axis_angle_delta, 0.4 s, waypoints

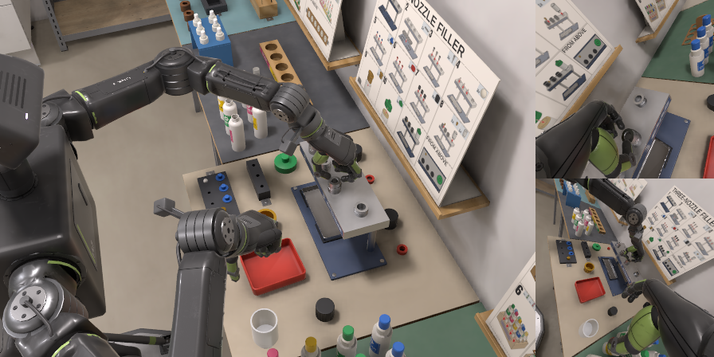R 372 -160 316, -1 -1 -100, 76 65 -1, 72, tips 15 3 125, 24 90 126, 6 90 126, -10 40 66, -22 39 59. L 618 62 197, 0 1 -100, -87 50 0, 11, tips 17 -29 107, 17 -65 108, 7 -44 72, -10 -41 62, -22 -40 56. Base. Camera 287 -735 1151, 15 66 -74, 96 -27 -5

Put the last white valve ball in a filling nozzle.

right position: 0.0 -0.1 0.0; rotation: 0.11 0.94 -0.33 0.3; gripper: 7.2; thumb: 0.0 0.0 0.0; index: 0.0 0.0 0.0; middle: 0.0 0.0 0.0; ring: 0.0 0.0 0.0; little: 0.1 0.0 0.0
left position: -4.4 4.7 1.3; rotation: -0.01 -0.02 -1.00 9.3; gripper: 1.1; thumb: 0.0 0.0 0.0; index: 0.0 0.0 0.0; middle: 0.0 0.0 0.2; ring: 0.0 0.0 0.2; little: 0.0 0.0 0.4
base: 0.0 0.0 0.0
